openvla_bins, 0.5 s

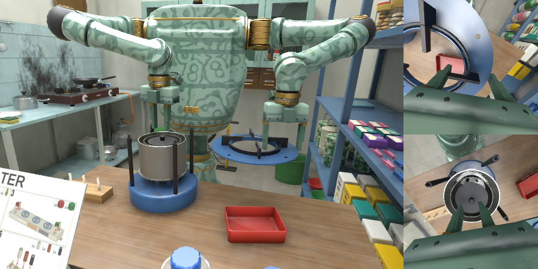R -128 -29 789, -2 95 31, 92 14 -36, 34. L 228 31 720, -2 96 27, 100 3 -4, 85. Base. Camera 463, 2 -95 -30

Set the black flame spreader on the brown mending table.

128 128 128 128 128 129 79 202 184 129 128 113 122 183 128 128 128
